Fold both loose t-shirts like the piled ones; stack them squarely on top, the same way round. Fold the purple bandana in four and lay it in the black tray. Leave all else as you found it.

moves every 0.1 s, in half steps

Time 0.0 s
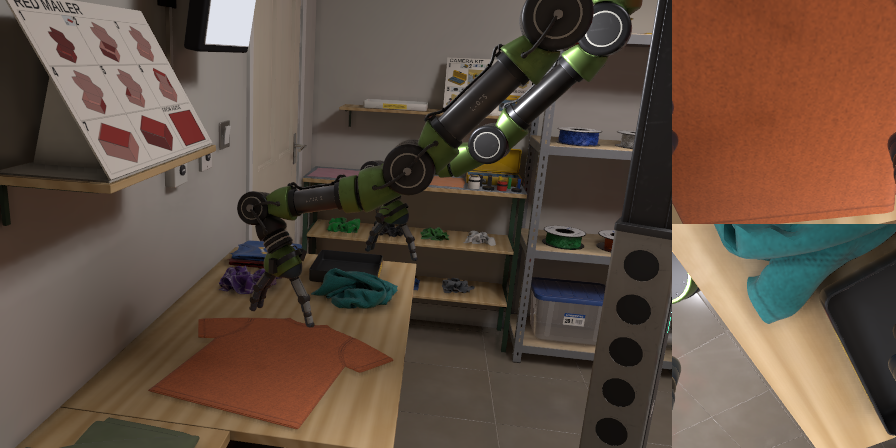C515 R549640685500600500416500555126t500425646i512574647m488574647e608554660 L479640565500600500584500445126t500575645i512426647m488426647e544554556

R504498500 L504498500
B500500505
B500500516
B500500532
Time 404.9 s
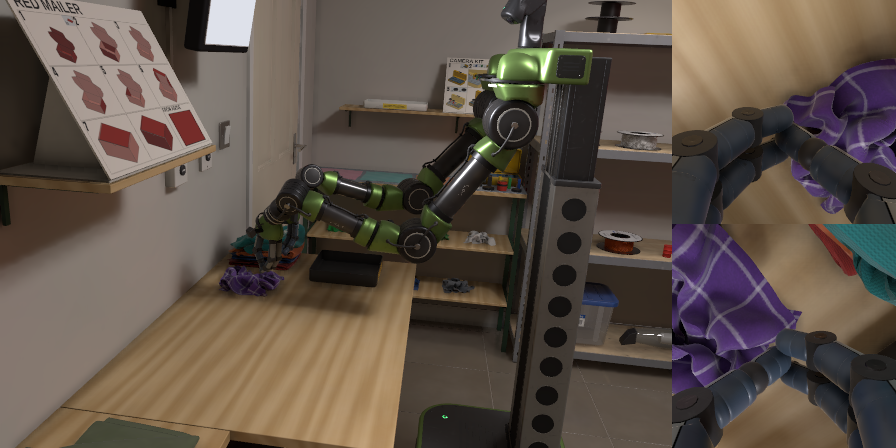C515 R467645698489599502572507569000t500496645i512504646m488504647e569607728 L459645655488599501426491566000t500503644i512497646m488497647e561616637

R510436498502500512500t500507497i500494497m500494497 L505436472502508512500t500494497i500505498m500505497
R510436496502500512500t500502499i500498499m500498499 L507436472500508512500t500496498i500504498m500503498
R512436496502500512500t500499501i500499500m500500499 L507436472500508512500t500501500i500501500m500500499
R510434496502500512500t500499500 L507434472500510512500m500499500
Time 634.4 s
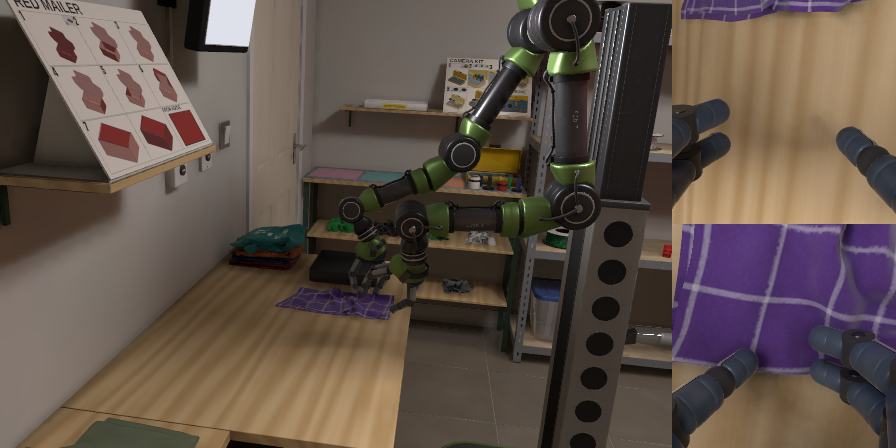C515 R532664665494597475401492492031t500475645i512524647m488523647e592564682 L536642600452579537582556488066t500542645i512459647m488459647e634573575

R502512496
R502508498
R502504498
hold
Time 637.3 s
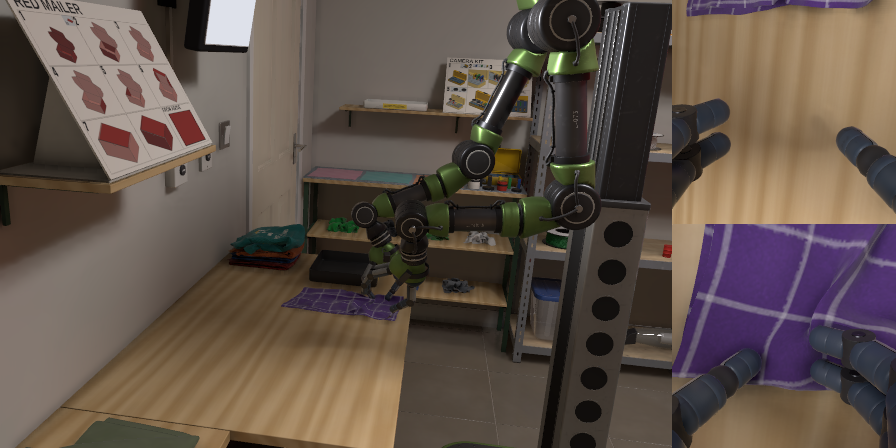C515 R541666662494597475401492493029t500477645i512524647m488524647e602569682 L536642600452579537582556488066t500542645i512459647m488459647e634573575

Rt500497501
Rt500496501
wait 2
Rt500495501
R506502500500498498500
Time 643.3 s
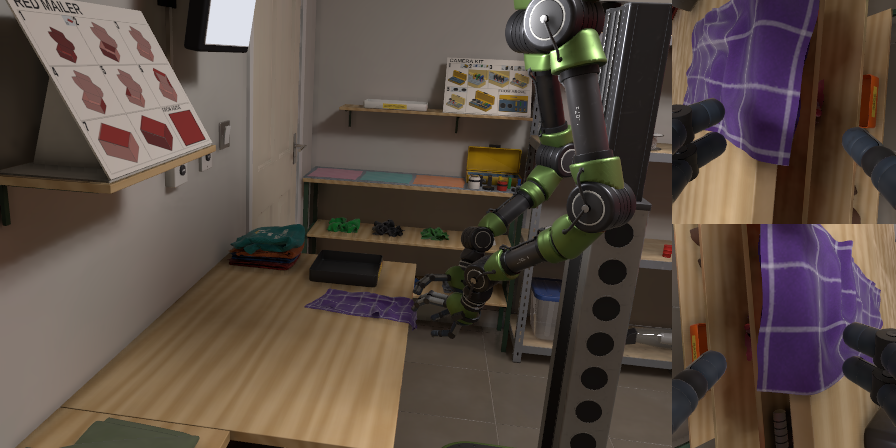C515 R574669655420552469444418509072t500455646i512544647m488544647e668568699 L570669628433552553557582491072t500545645i512456647m488456647e638568550

R496518500 L496516502
hold
hold
hold
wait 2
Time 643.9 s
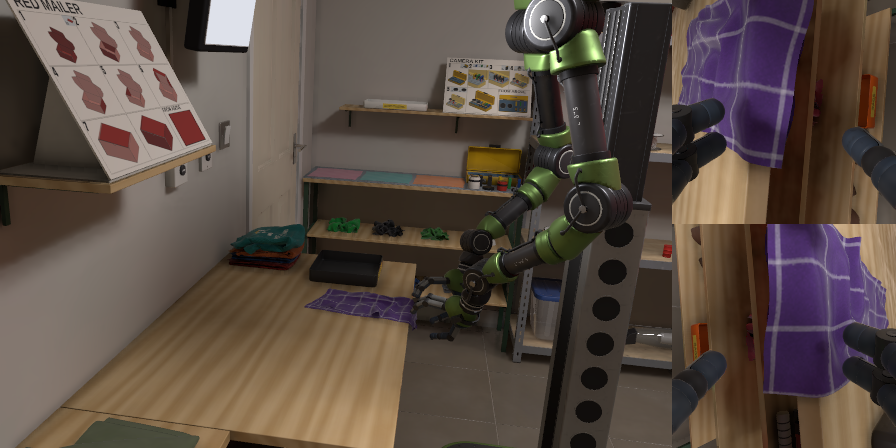C515 R573670655420552469443418509072t500455646i512544647m488544647e666568698 L569670629433552553557582491072t500545645i512456647m488456647e637569551

hold
L498500500
hold
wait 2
Rt500495500i500505500m500504500 Lt500504500i500496500m500495500
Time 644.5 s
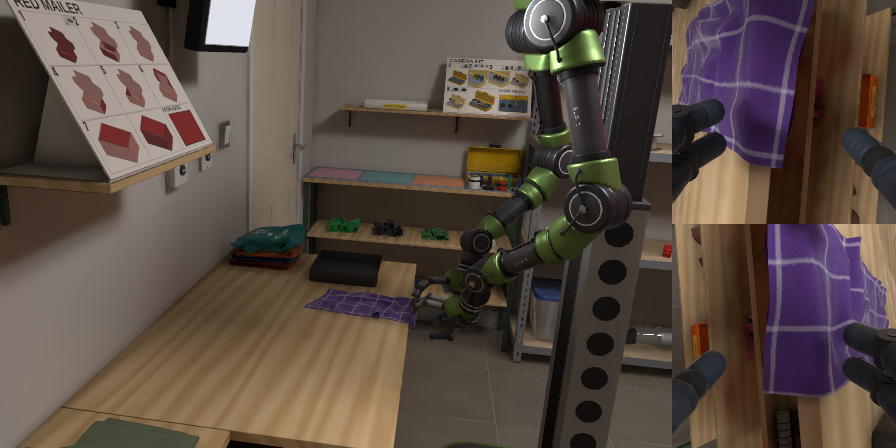C515 R573670655420552469443418509072t500455646i512544647m488544647e666568698 L569670629433552553557582491072t500546645i512456647m488456647e637569551

R500504500t500487500i500513500m500513500 L498500500t500512500i500487500m500487500
R498508500502500500500t500484500i500516500m500516500 L498502502t500516500i500484500m500484500
R494512500 L496502502
R492512502 L494504502
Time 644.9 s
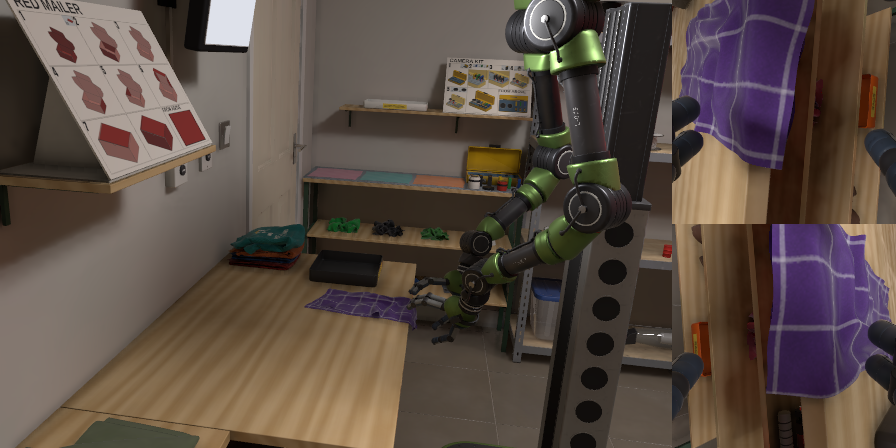C515 R573672655420552470443418509103t500439646i512560647m488560647e665569698 L569670629433552553557582491103t500561646i512441647m488441647e637569552

R492512502 L492502502
R492512502 L492502502
R492510502 L492500502
R490508502 L490500502
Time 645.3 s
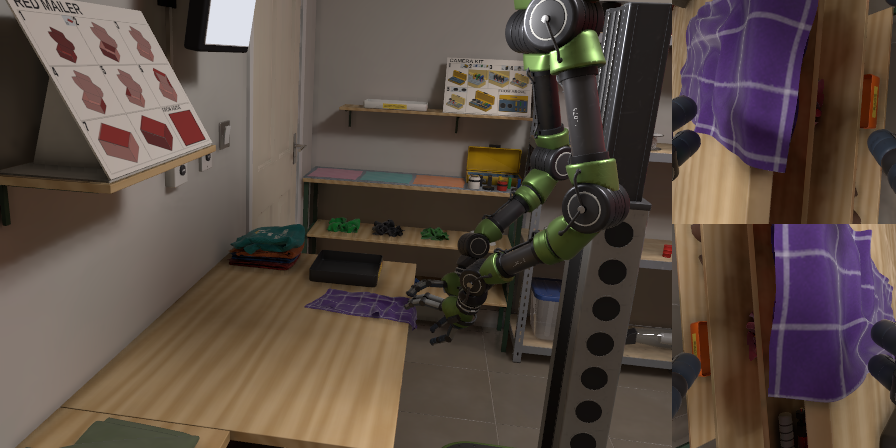C515 R572673655420552470443418508105t500438646i512560647m488561647e664570697 L567671629433552553557582491105t500562645i512440647m488440647e637569553

R490506502 L490498500
R488502502 L488496500
R488500502 L488494502
R486498502 L486494504
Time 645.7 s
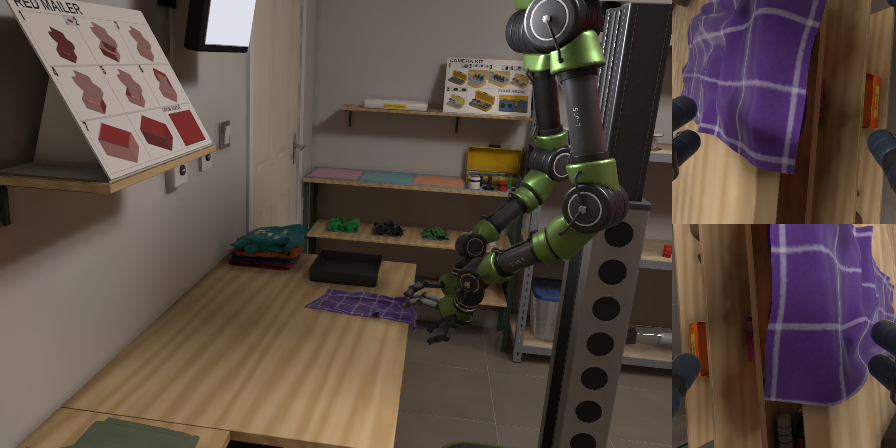C515 R570674656420552470443418508105t500438646i512560647m488561647e662570695 L566670629433552553557582491105t500562645i512440647m488440647e638570554

R486498504 L486496504
R486498504 L486496502
R486498504 L486498502
R484500502 L484498502
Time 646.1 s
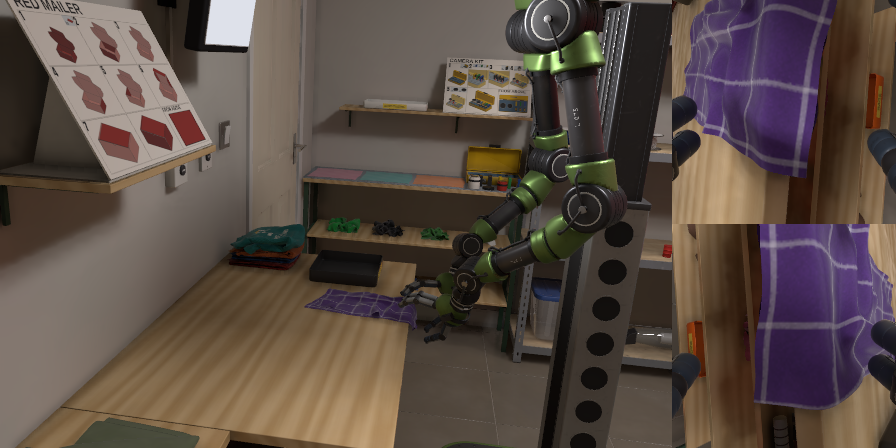C515 R567674656420552470443418508105t500438646i512560647m488561647e661571694 L563670630433552553557582491105t500562645i512440647m488440647e638570556

R484500502 L484498504
R484500502 L486500504
R486500502 L486500502
R486500502 L486500502
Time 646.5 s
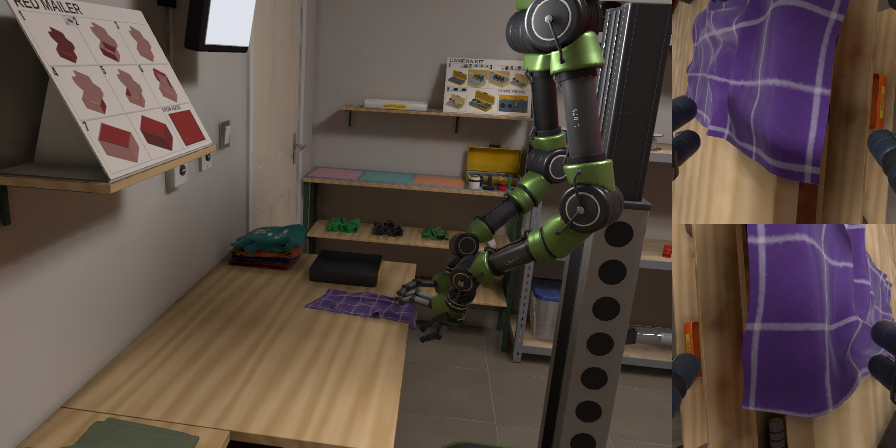C515 R565674656420552470443418509105t500438646i512560647m488561647e660571693 L561670630433552554557582491105t500562645i512440647m488440647e637570558

R486500504 L486500502
R484500504 L486500502
R484500504 L486498502
R484500502 L486498502
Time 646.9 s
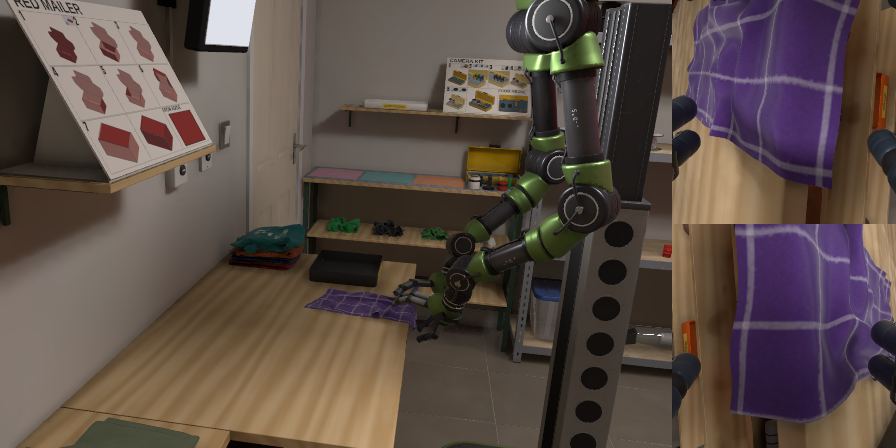C515 R562674657420552470443418508105t500438646i512560647m488561647e658572691 L558670630433552553557582491105t500562645i512440647m488440647e637571560

R486500502 L486498504
R486500502 L486500504
R486500504 L486500502
R486500504 L486498502
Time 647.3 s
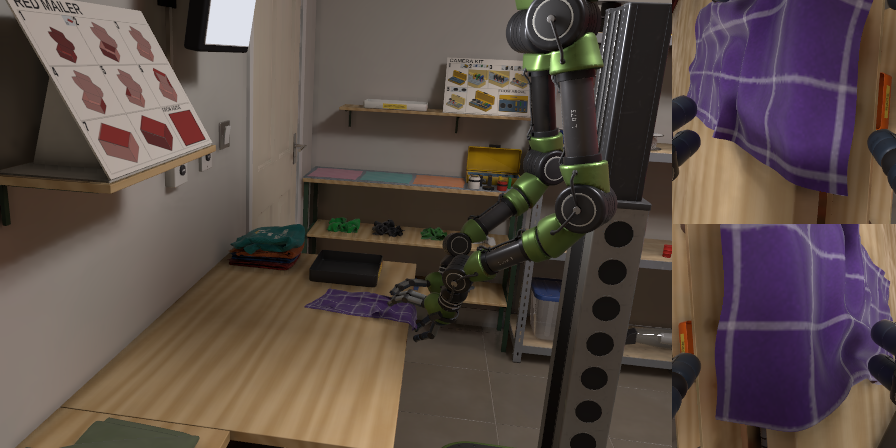C515 R560674657420552470443418508105t500438646i512560647m488561647e657572690 L556670631433552553557582491105t500562645i512440647m488440647e636571561

R486500502 L486498502
R484500502 L486498504
R484500502 L486498502
R484498504 L486498502
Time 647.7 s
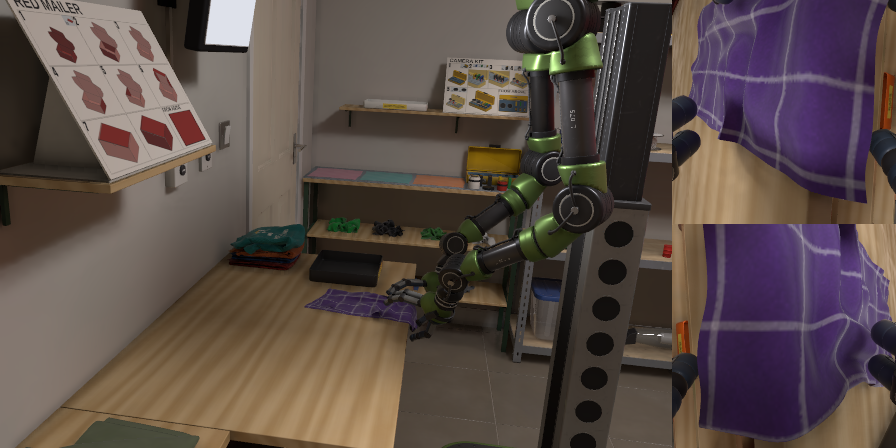C515 R557674658420552470443418508105t500438646i512560647m488561647e655573690 L554669631433552553557582491105t500562645i512440647m488440647e635572563

R486498504 L486500502
R486500502 L486500502
R484500502 L486498502
R484498502 L486496502
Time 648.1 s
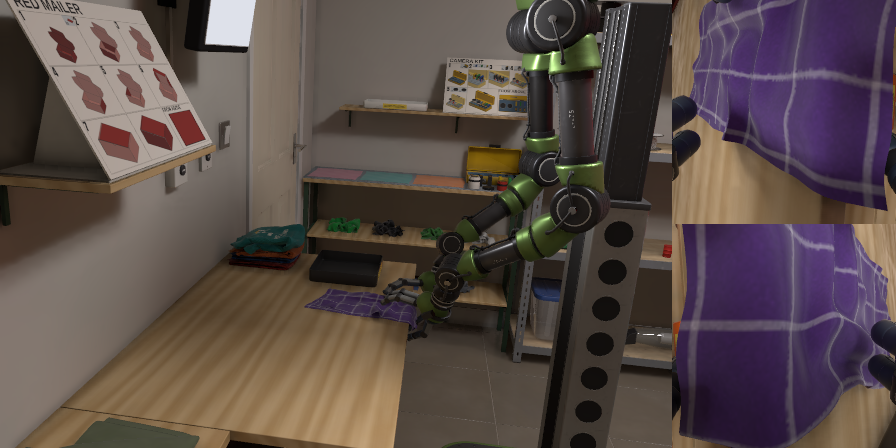C515 R555674658420552470443418509105t500438646i512560647m488561647e653573689 L552669631433552553557582491105t500562645i512440647m488440647e634572564

R486496502 L486496504
R490492502 L488494504
R492490502 L492492502
R496486502 L496490500
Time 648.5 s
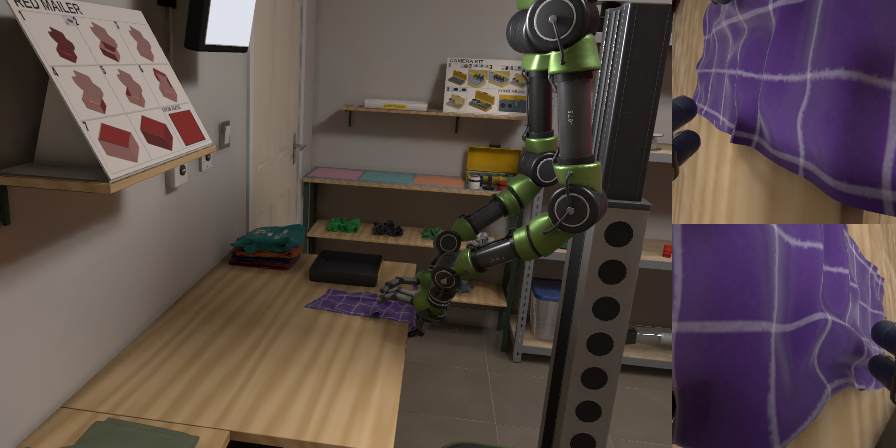C515 R553673658420552470443418508105t500438646i512560647m488561647e652573688 L549668632433552553557582491105t500562645i512440647m488440647e633572565

R500484500 L498490500
R502484500 L502490500
R504484498 L502492500
R504484500 L504492500
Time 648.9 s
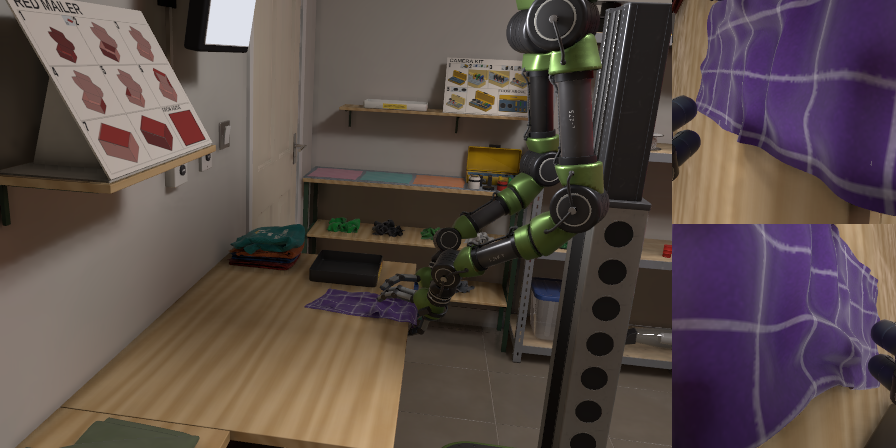C515 R553670658420552470443418508105t500438646i512560647m488561647e653573689 L549667632433552553557582491105t500562645i512440647m488440647e634572565

R504484498 L504492500
R506484500 L506492500
R508484498 L506492498
R510486498 L508492498
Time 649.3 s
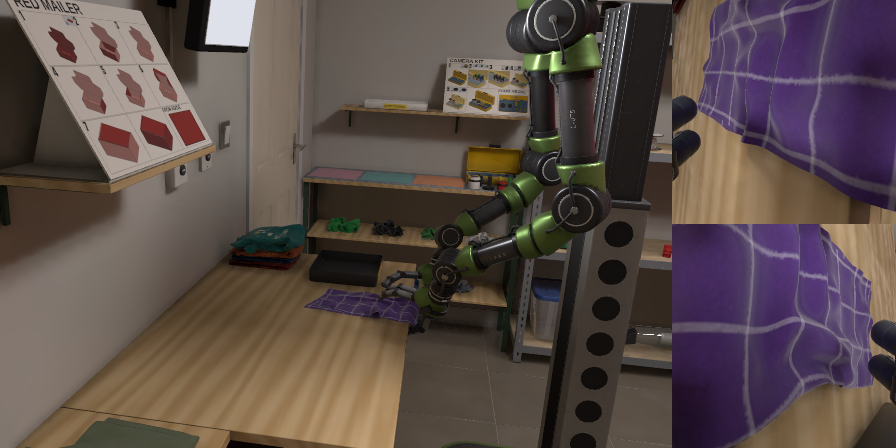C515 R554668658420552470443418508105t500438646i512560647m488561647e656572689 L550666632433552553557582491105t500562645i512440647m488440647e635572564

R510486498 L508494498
R510488498 L510494498
R510488498 L510496498
R510488498 L510494498
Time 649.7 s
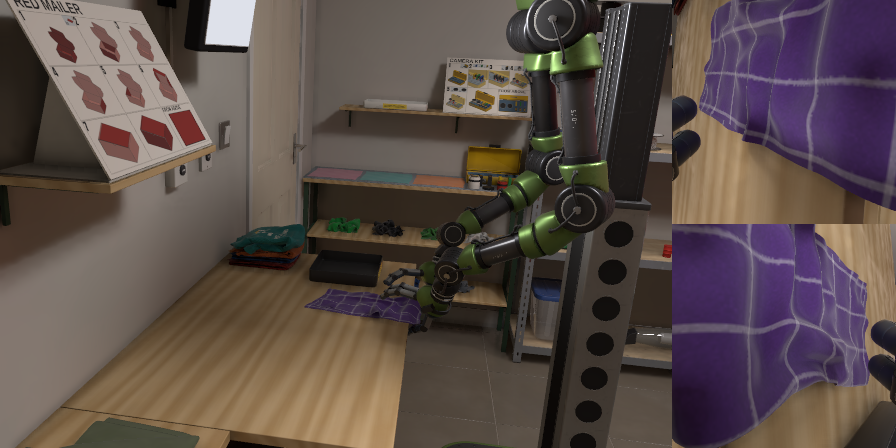C515 R555666658420552470443418508105t500438646i512560647m488561647e658572690 L552665631433552553557582491105t500562645i512440647m488440647e636572563

R512488498 L510494498
R512488498 L510492498
R510486498 L508492498
R508486498 L506490498
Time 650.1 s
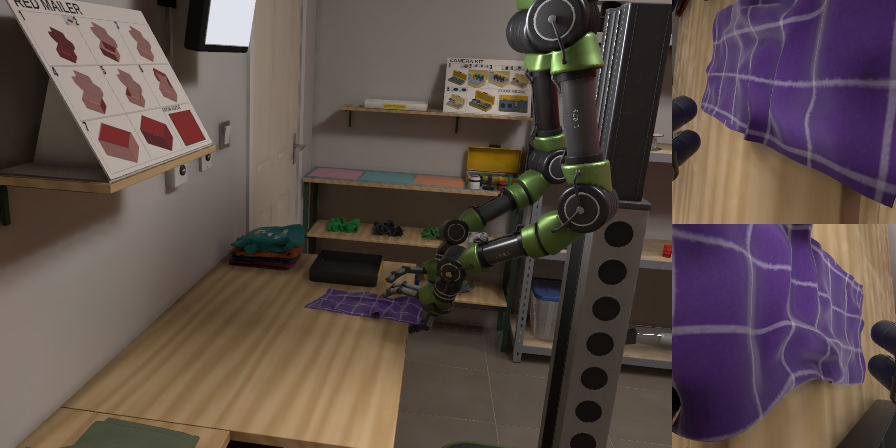C515 R557664658420552470443418508105t500438646i512560647m488561647e660571691 L553664631433552553557582491105t500562645i512440647m488440647e637571562

R508486498 L506488500
R506484498 L504486500
R504484500 L504484500
R504484500 L504484500
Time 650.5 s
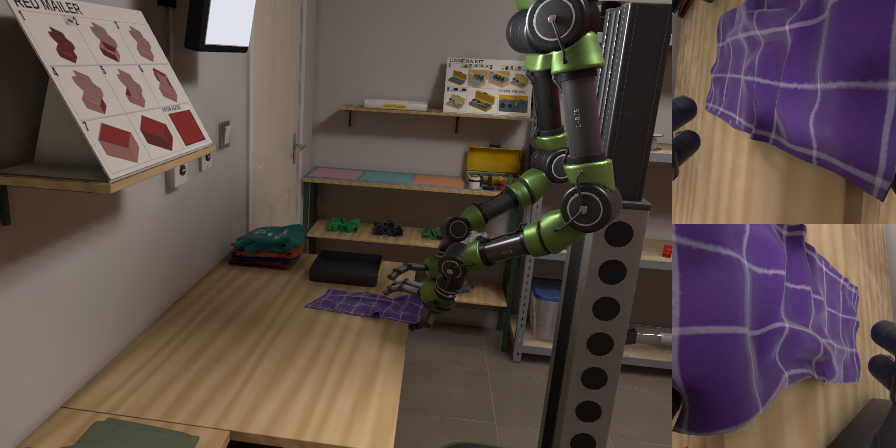C515 R558662658420552470443418508105t500438646i512560647m488561647e662570691 L553662631433552553557582491105t500562645i512440647m488440647e638571560

R504484500 L504484500
R504486500 L502486500
R502486498 L502488498
R502488498 L502488500
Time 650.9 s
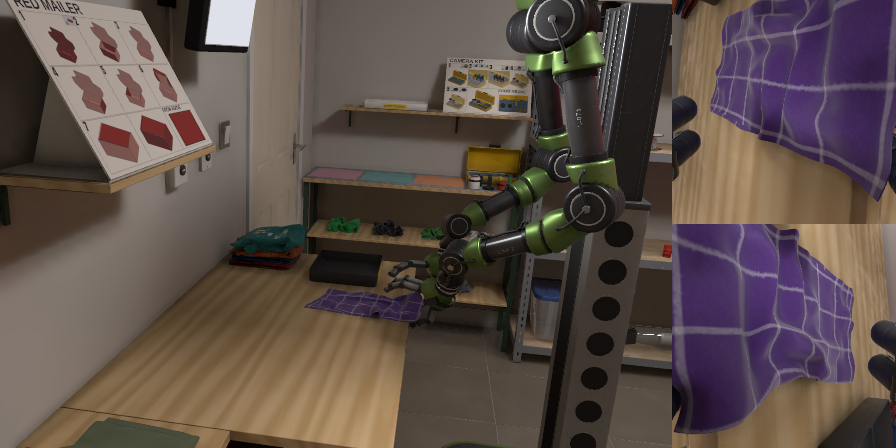C515 R558660657420552470443418508105t500438646i512560647m488561647e664570692 L554660631433552553557582491105t500562645i512440647m488440647e639570560

R502490500 L502490500
R502490500 L502490500
hold
hold
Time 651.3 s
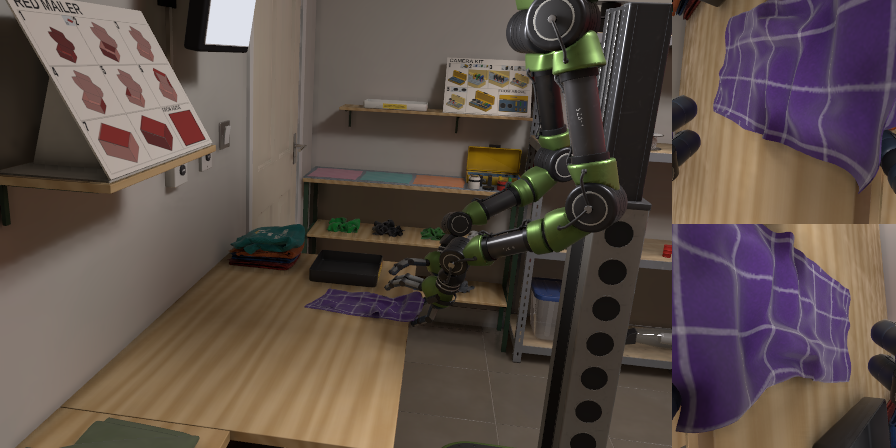C515 R558658657420552470443418509105t500438646i512560647m488561647e665570692 L554659631433552553557582491105t500562645i512440647m488440647e640570559

L500496500
R500498500
hold
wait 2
R504502500t500504500i500496500m500495500
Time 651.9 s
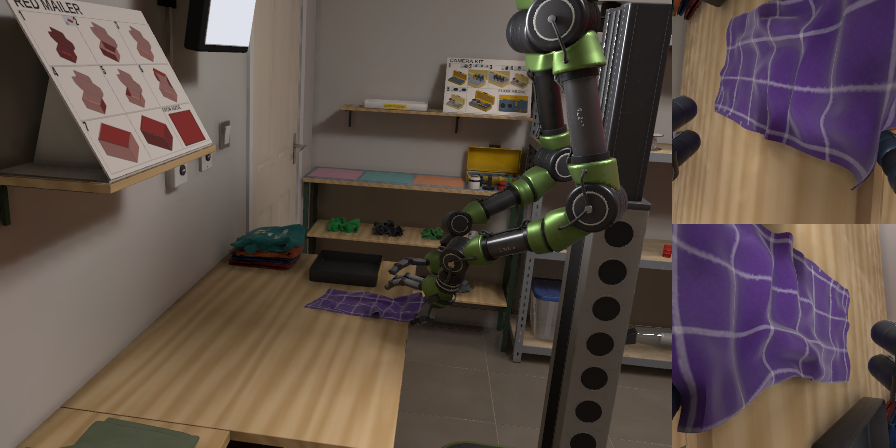C515 R558658657420552470443418508105t500438646i512560647m488560647e665570692 L554658631433552553557582491105t500562645i512440647m488440647e640570559

R506506498
R508508498i500495500m500495500
R508508498t500504500i500495500m500495500
R508506498i500495500m500495500
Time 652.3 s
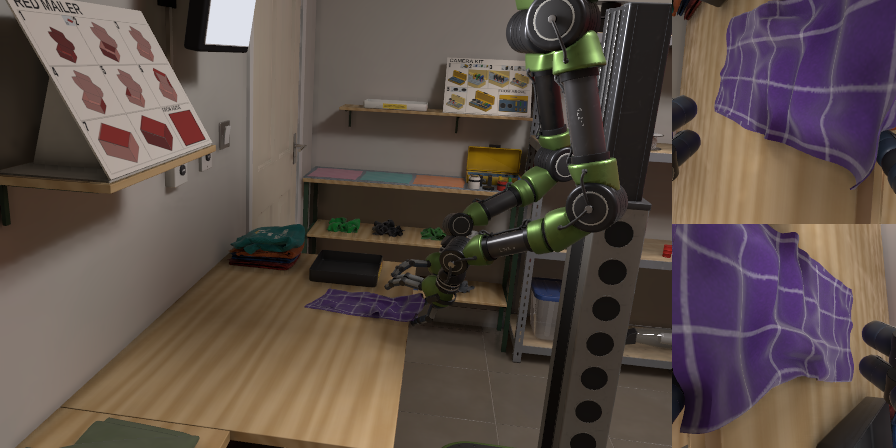C515 R559659657420552470443418508094t500443646i512554647m488554647e665570692 L554658631433552553557582491105t500562645i512440647m488440647e640570559

R508504498t500504500i500495500m500495500
R508504498t500504500i500495500m500495500
R508506498t500504500i500495500m500495500
Rt500504500i500495500m500495500
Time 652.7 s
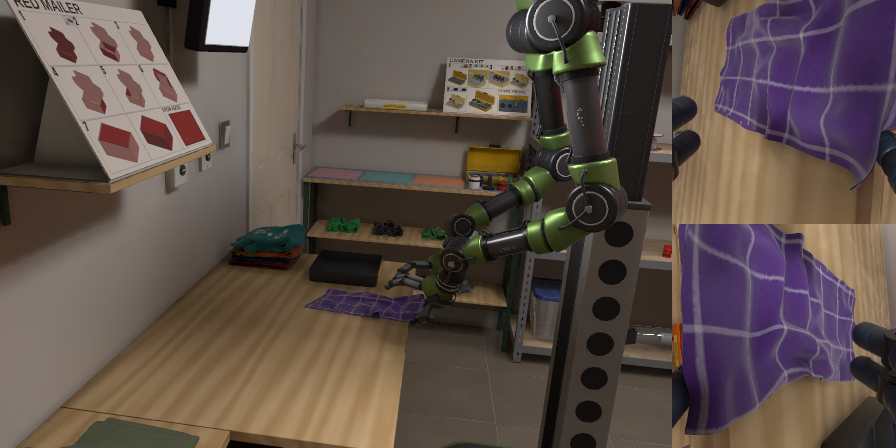C515 R561660657420552470443418508083t500448646i512549647m488548647e665569693 L554658631433552553557582491105t500562645i512440647m488440647e640570559

R506506500t500504500i500495500m500495500
R506506500t500504500i500495500m500495500
R508506500t500504500i500495500m500495500
R508504498t500504500i500495500m500495500
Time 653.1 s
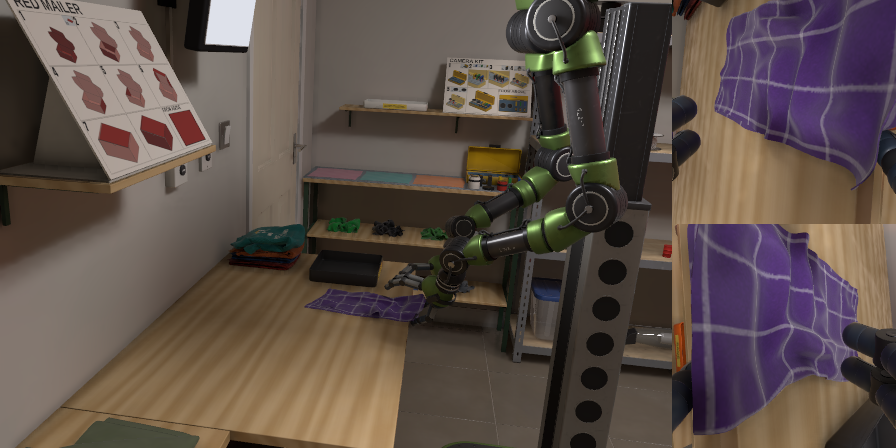C515 R561661657420552470443418508073t500452646i512543647m488542647e665569693 L554658631433552553557582491105t500562645i512440647m488440647e640570559

R508504498t500504500i500495500m500495500
R506504498t500504500i500495500m500495500
R506506500t500504500i500495500m500495500
R506506500t500504500i500495500m500495500
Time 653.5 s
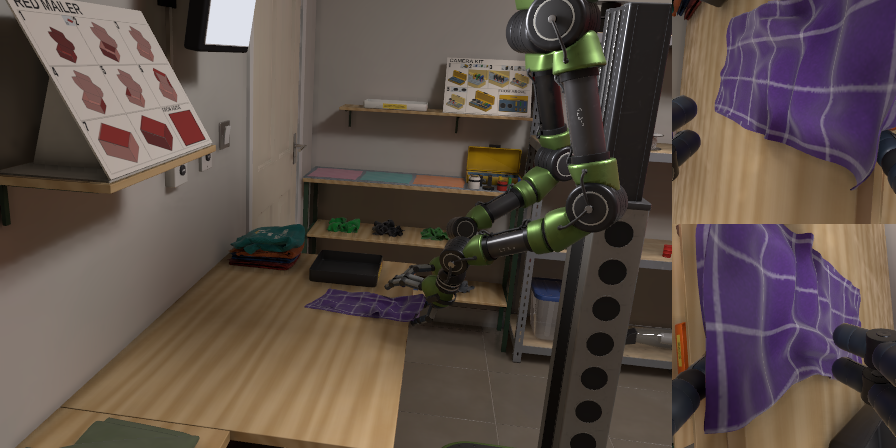C515 R562662657420552470443418508063t500457646i512537647m488537647e665569693 L554658631433552553557582491105t500562645i512440647m488440647e640570559

R506506498t500505500i500495500m500495500
R506504498t500505500i500495500m500495500
R506504498t500505500i500495500m500495500
R506504500t500505500i500495500m500495500
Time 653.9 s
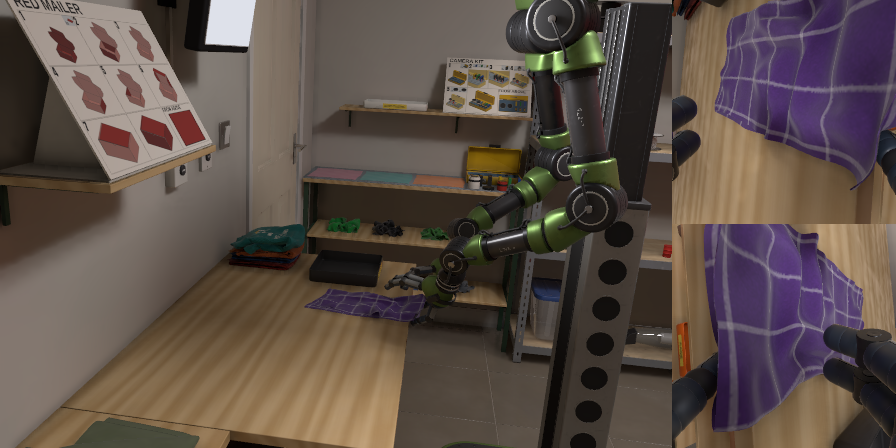C515 R563663657420552470443418508051t500463646i512532647m488531647e665569694 L554658631433552553557582491105t500562645i512440647m488440647e640570559

R506506500t500505500i500495500m500495500
Rt500505500i500495500m500495500
R506506498t500506500i500495500m500495500
Rt500506500i500495500m500495500
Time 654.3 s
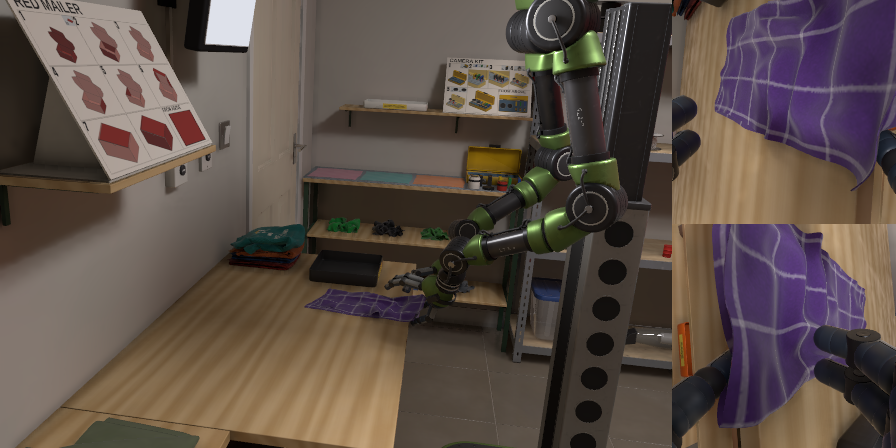C515 R564664657420552470443418508039t500469646i512526647m488525647e665569694 L554658631433552553557582491105t500562645i512440647m488440647e640570559

R506506498t500506500i500495500m500495500
R506504500t500506500i500495500m500495500
R506504500t500506500i500495500m500495500
R506504498t500506500i500495500m500495500
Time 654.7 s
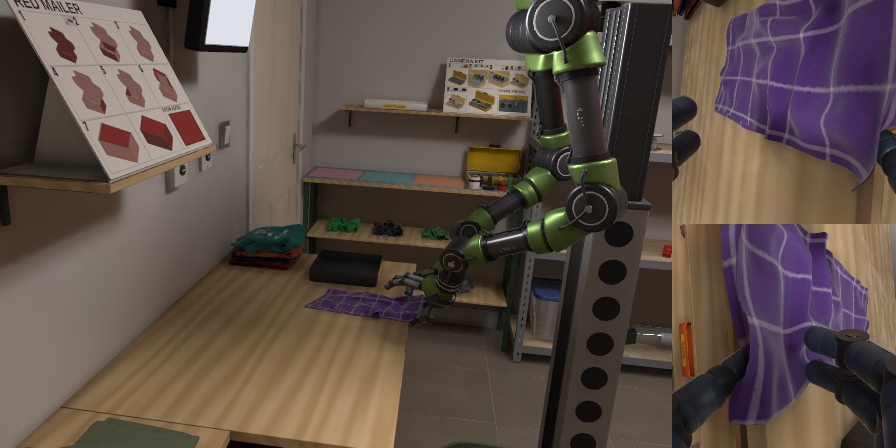C515 R565664657420552470443418508026t500477646i512520647m488519647e666569694 L554658631433552553557582491105t500562645i512440647m488440647e640570559

R506504498t500506500i500495500m500495500
R506504498t500506500i500495500m500495500
R506504500t500506500i500495500m500495500
R506506500t500506500i500495500m500495500
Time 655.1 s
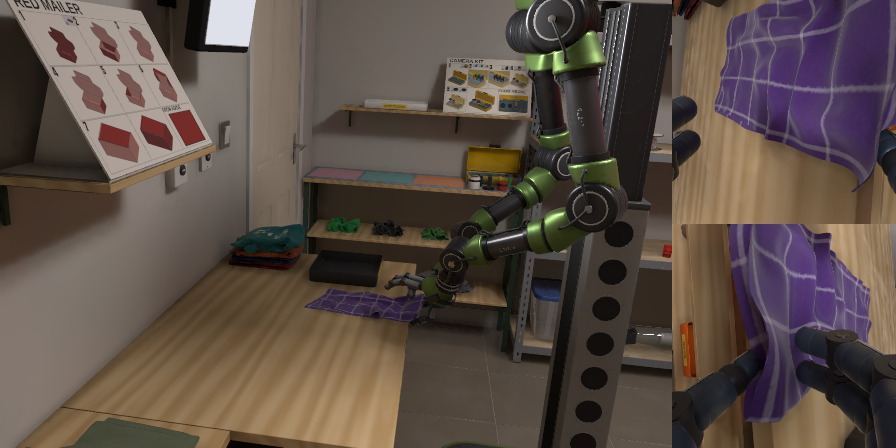C515 R566665656420552470443418508013t500484646i512514647m488514647e666569695 L554658631433552553557582491105t500562645i512440647m488440647e640570559

Rt500506500i500495500m500495500
R506506498t500506500i500495500m500495500
Rt500506500i500495500m500495500
Rt500506500i500494500m500495500
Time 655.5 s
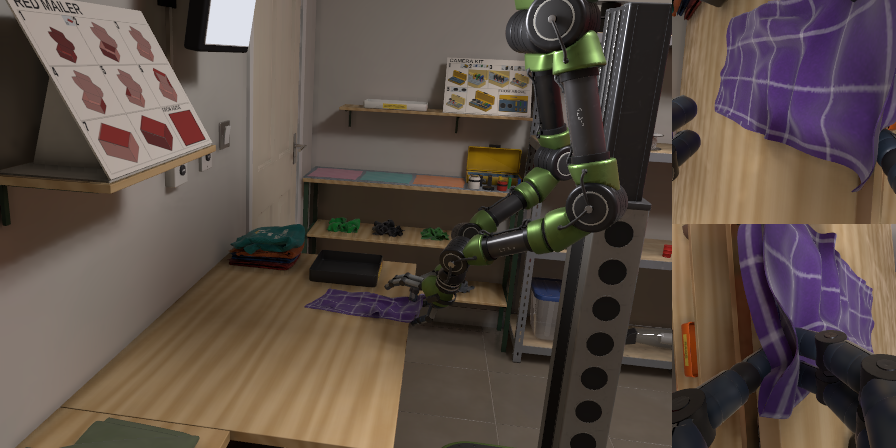C515 R566666656420552470443418508000t500491646i512509647m488508647e665569695 L554658631433552553557582491105t500562645i512440647m488440647e640570559

R502500500t500506500i500494500m500494500
Rt500507500i500494500m500494500
R502498500t500506499i500493499m500494499
Rt500512494i500490496m500491496
R500496500t500521489i500483492m500484492
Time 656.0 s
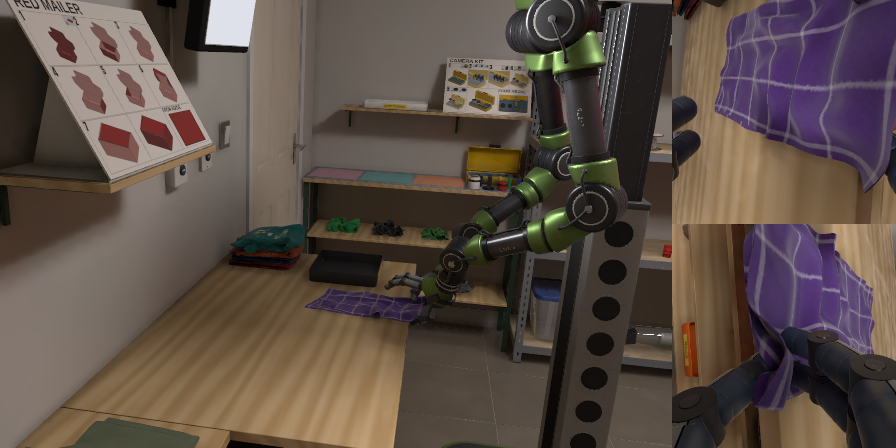C515 R567666656420552470443418508000t500493648i512506649m488506648e666569695 L554658631433552553557582491105t500562645i512440647m488440647e640570559

Rt500527484i500478488m500479489
R500498500i500479489
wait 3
L504502500
L506504498
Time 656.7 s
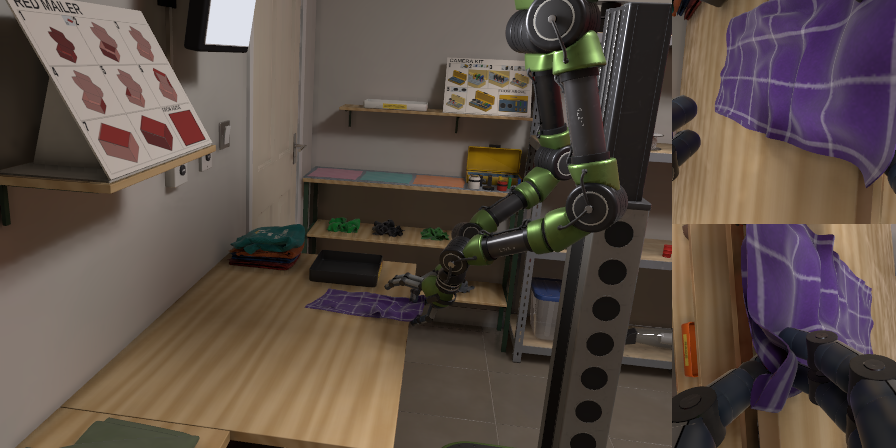C515 R567666656420552470443418508000t500495647i512505648m488505647e666569695 L554658631433552553557582491105t500562645i512440647m488440647e640570559

L510508498
L514510496
L516514496
L518518496500498502500
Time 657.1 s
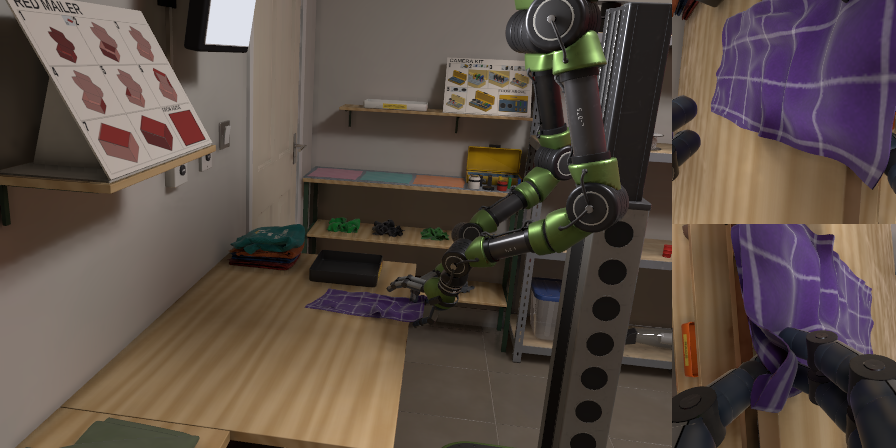C515 R567666656420552470443418508000t500495647i512505648m488505647e666569695 L556660631433552553557582491105t500562645i512440647m488440647e640570558

L518520496
L518522496
L516524498500500500500
L514526498
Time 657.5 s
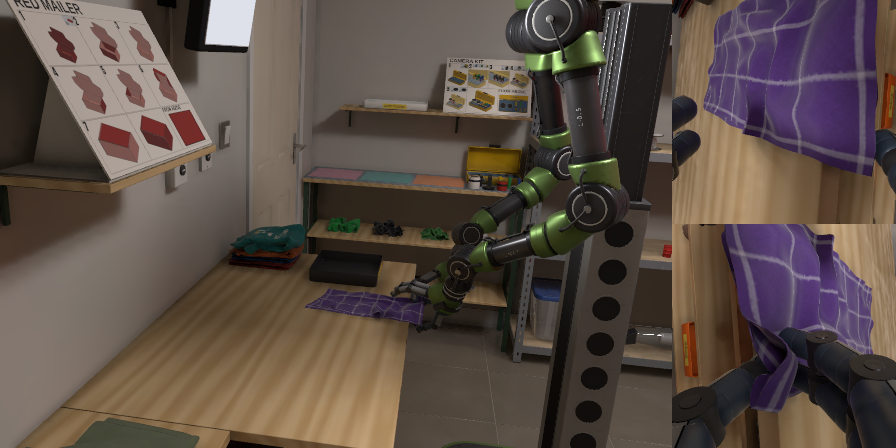C515 R567666656420552470443418508000t500495647i512505648m488505647e666569695 L558663630433552553556582491105t500562645i512440647m488440647e639570557

L512524498
L510522498
L506516500
L504512500
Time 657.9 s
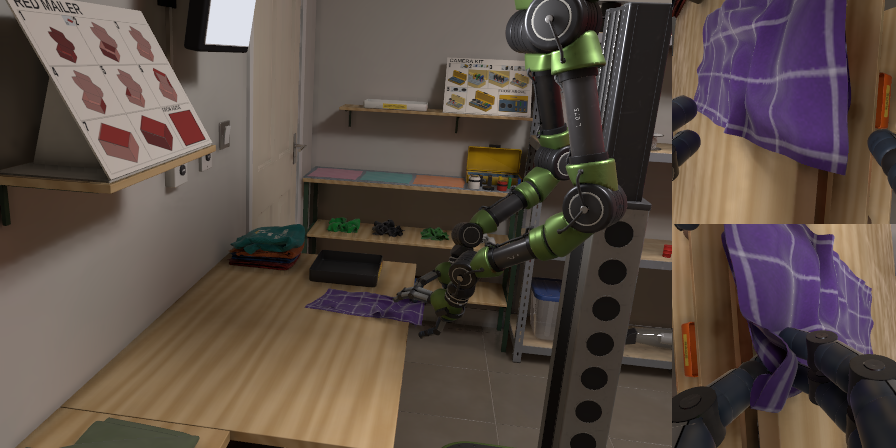C515 R567666656420552470443418508000t500495647i512505648m488505647e666569695 L560667630433552553556582491105t500562645i512440647m488440647e638570557

L502508500
hold
hold
hold
hold
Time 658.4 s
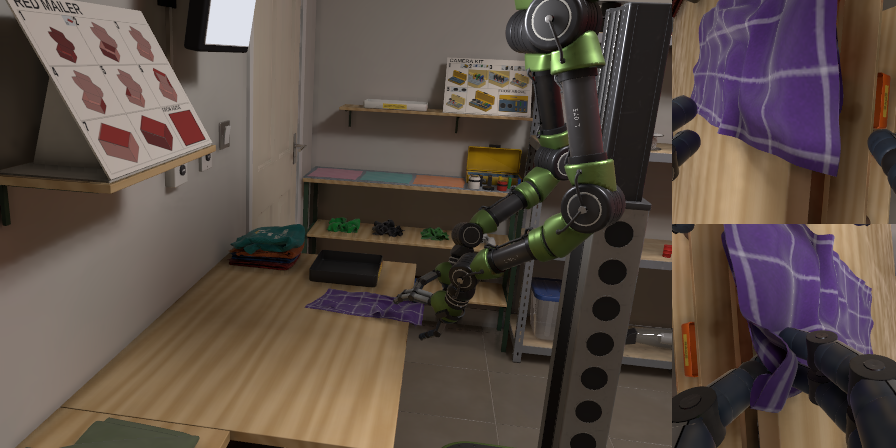C515 R567666656420552470443418508000t500495647i512505648m488505647e666569695 L560668630433552553556582491105t500562645i512440647m488440647e638570557

L500502504502504498500t500492500i500508500m500507500
L498504508504506498500t500488500i500512500m500511500
L494506512504508498500t500488500i500512500m500511500
L492504512506508498500t500490500i500505500m500510500
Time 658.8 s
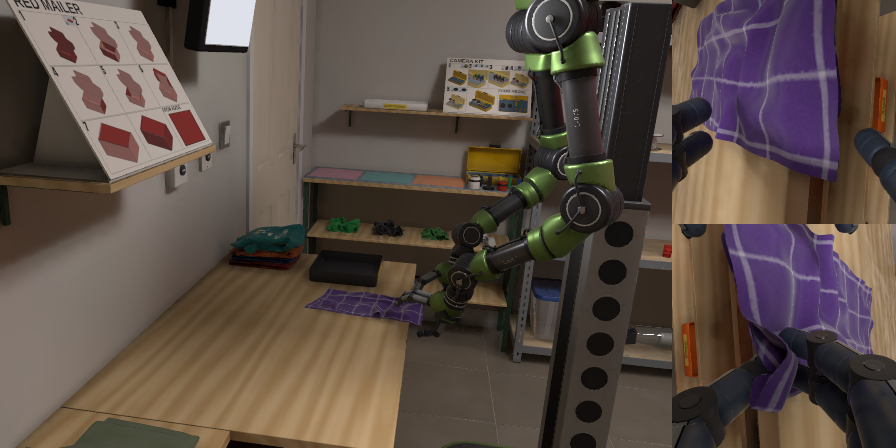C515 R567666656420552470443418508000t500495647i512505648m488505647e666569695 L560668631435552555557582491085t500552646i512450647m488449647e637571559

L492502512506508498500i500505500m500504500
L494502512506508498500t500497500i500503500
L494502510506508500500t500495500i500504500m500503500
L494502508506508500500t500487499i500510500m500510499
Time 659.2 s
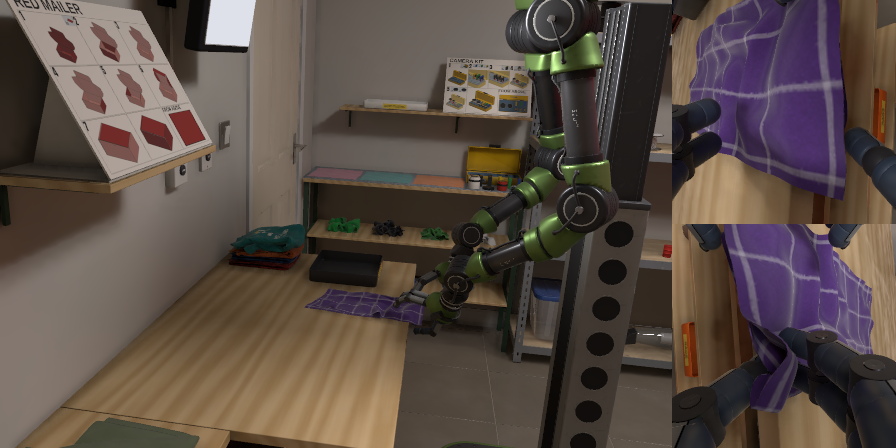C515 R567666656420552470443418508000t500495647i512505648m488505647e666569695 L559669633437550560557582491074t500545646i512454647m488454647e636571561

L494500506506508500500t500498500i500502500m500502500
L494500506506508498500t500504500i500499500m500499500
L494498506
L494494506502504500500
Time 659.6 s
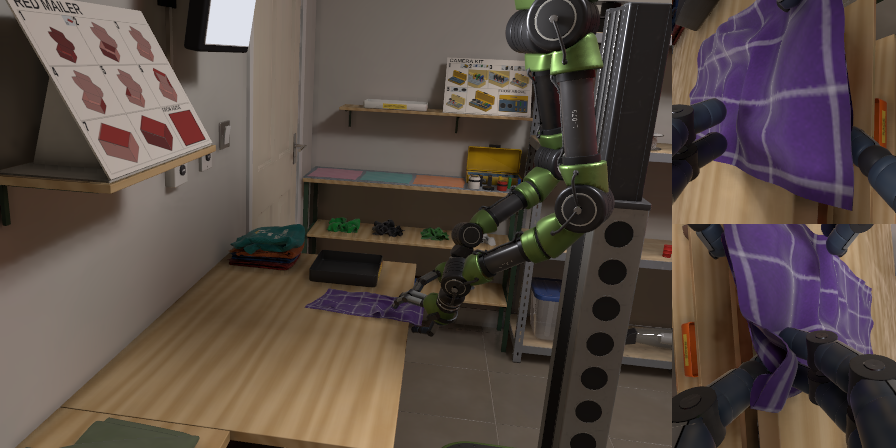C515 R567666656420552470443418508000t500495647i512505648m488505647e666569695 L558669634440548564557582491070t500544645i512457647m488457647e636572564

L494492506
L496488504
L496486502
L500486500
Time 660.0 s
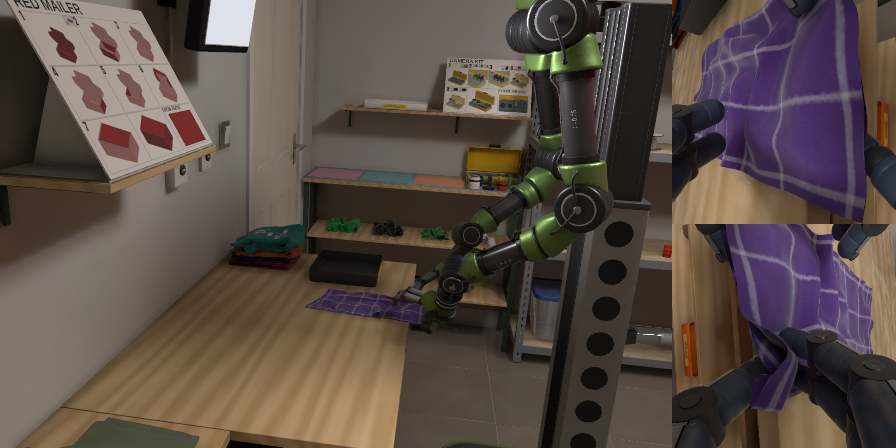C515 R567666656420552470443418508000t500495647i512505648m488505647e666569695 L557667635441548565557582491072t500545645i512456647m488456647e636572564

L500488500
L500488500
L500488500
L502488500
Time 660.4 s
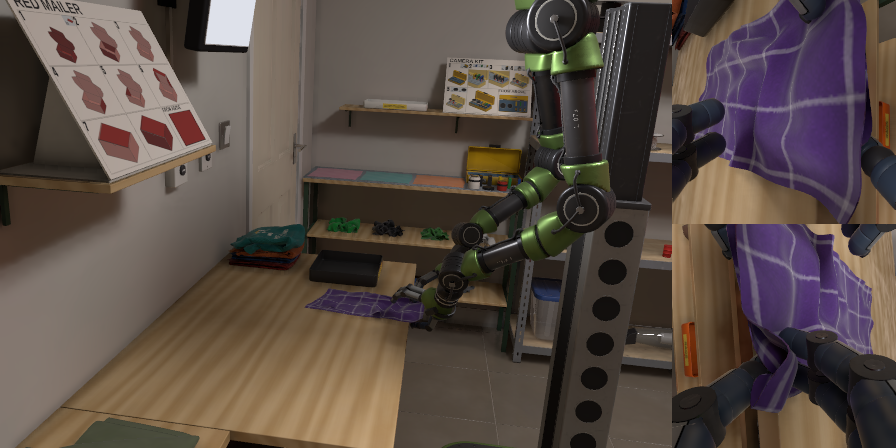C515 R567666656420552470443418508000t500495647i512505648m488505647e666569695 L557666635441548564557582491072t500545645i512456647m488456647e637571563

L502488500
L502486500
L502488500
L502488500
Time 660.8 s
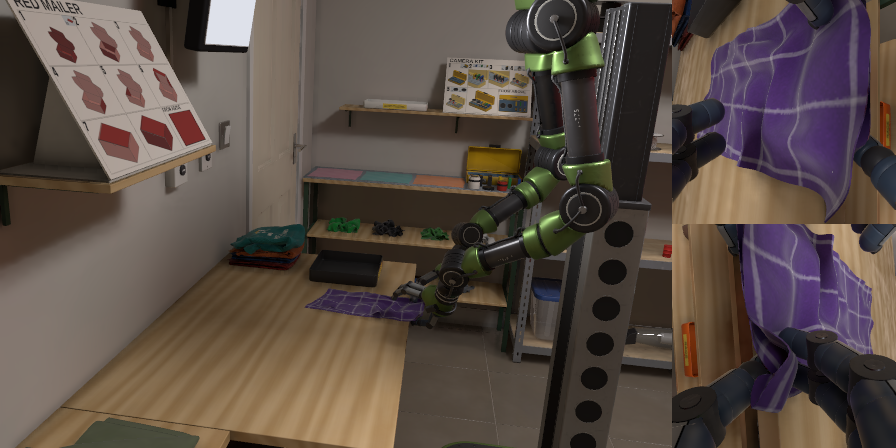C515 R567666656420552470443418508000t500495647i512505648m488505647e666569695 L557664635441548564557582491072t500545645i512456647m488456647e638571562

hold
hold
hold
hold
L504502498t500495500i500505500m500505500
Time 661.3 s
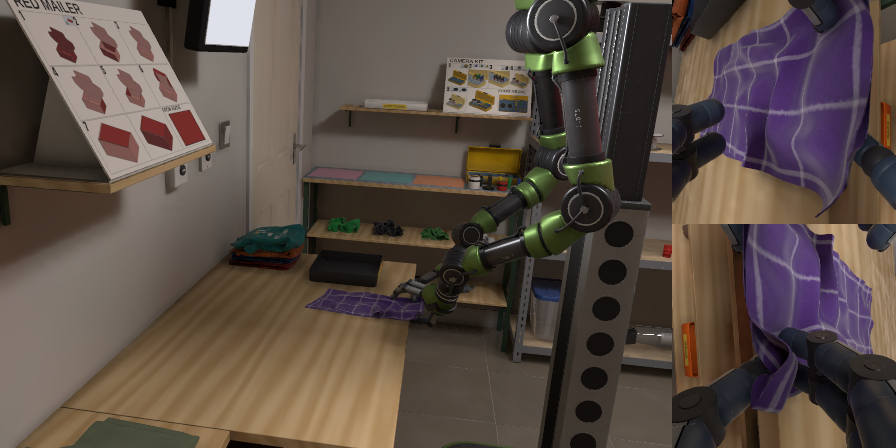C515 R567666656420552470443418508000t500495647i512505648m488505647e666569695 L557663635441548564557582491072t500545645i512456647m488456647e638571562

L506504498
L506506498t500495500i500505500m500505500
L506504498t500495500i500505500m500505500
L506504498t500495500i500505500m500505500
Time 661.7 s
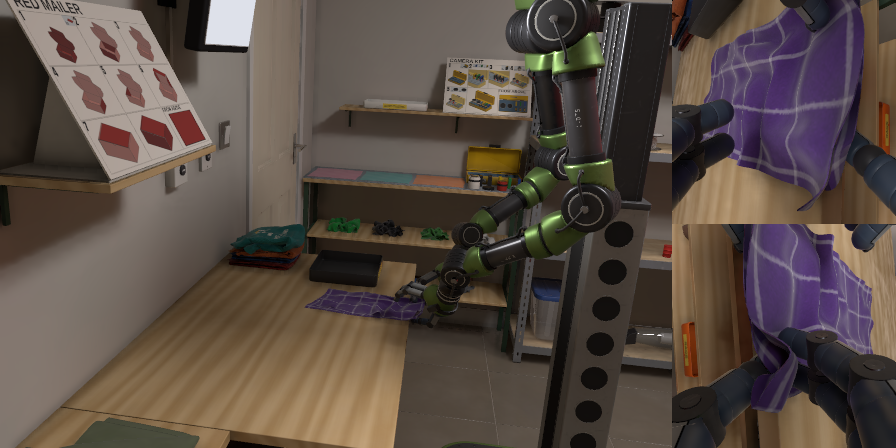C515 R567666656420552470443418508000t500495647i512505648m488505647e666569695 L558663635441548564557582491059t500538645i512462647m488462647e638571562

L506504498t500495500i500505500m500505500
L506504500t500495500i500505500m500505500
L504504500t500495500i500505500m500505500
L504504500t500495500i500505500m500505500
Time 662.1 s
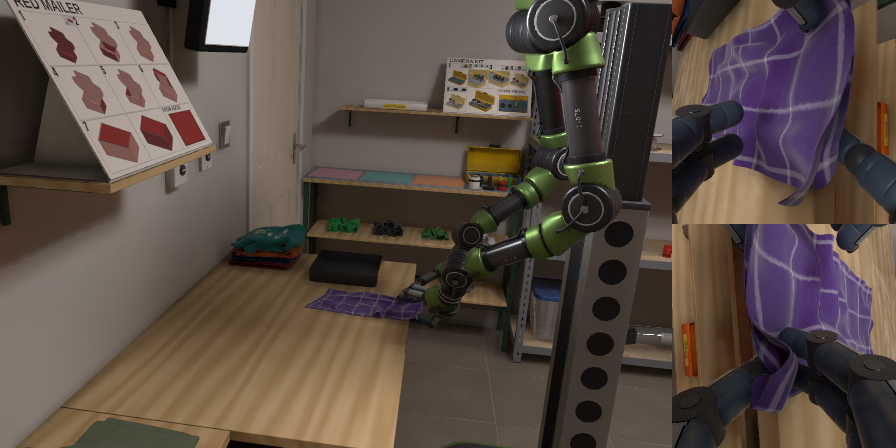C515 R567666656420552470443418508000t500495647i512505648m488505647e666569695 L559664635441548564557582491049t500533646i512467647m488467647e639571561

L504504500t500495500i500505500m500505500
L506502500t500495500i500505500m500505500
L506502500t500495500i500505500m500506500
L506504498t500495500i500505500m500506500
